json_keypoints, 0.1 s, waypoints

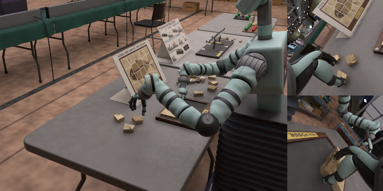R 408 97 41, -2 22 -98, -17 96 22, 65, tips 12 0 104, 18 78 106, 4 78 106. L 520 372 103, 1 0 -100, -94 34 -1, 51, tips 13 -7 105, 18 -71 106, 3 -70 105. Base. Camera -55 1443 771, 41 -80 -44, -88 -47 2
{"right": {"points": [410.9, 70.9, 157.5, 415.6, 56.7, 31.1, 401.4, 138.2, 49.9], "thumb": [12.3, 0.3, 104.4], "index": [17.6, 77.6, 105.7], "middle": [3.7, 77.9, 105.5]}, "left": {"points": [519.4, 372.7, 222.8, 487.1, 384.1, 102.5, 553.7, 360.2, 103.2], "thumb": [12.7, -7.2, 104.6], "index": [17.8, -70.8, 105.5], "middle": [3.1, -70.5, 105.1]}, "base": [0.0, 0.0, 0.000]}

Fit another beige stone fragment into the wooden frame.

{"right": {"points": [409.4, 77.9, 159.1, 413.9, 63.8, 32.6, 399.7, 145.6, 51.7], "thumb": [12.4, 0.0, 104.3], "index": [17.5, 77.9, 105.7], "middle": [3.8, 78.1, 105.5]}, "left": {"points": [519.7, 372.4, 223.4, 486.7, 383.2, 103.1, 554.5, 360.2, 103.7], "thumb": [12.8, -6.6, 104.5], "index": [17.7, -70.5, 105.5], "middle": [3.2, -70.6, 105.1]}, "base": [-0.1, 0.0, 0.000]}
